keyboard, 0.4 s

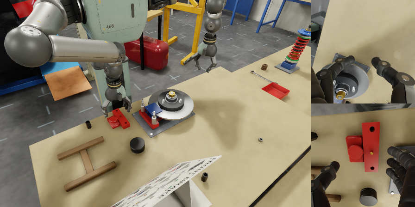R -183 625 638, -6 100 -5, 82 8 57, 90, tips 0 -55 145, 23 52 147, 0 53 147, -23 53 147. L 265 514 854, 1 100 1, 84 0 -54, 31, tips 0 25 145, 23 -102 129, 0 -23 147, -23 -103 129. Base. Camera 707, 1 67 74, 100 -1 0

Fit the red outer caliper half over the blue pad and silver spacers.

R> a2 f12 w1
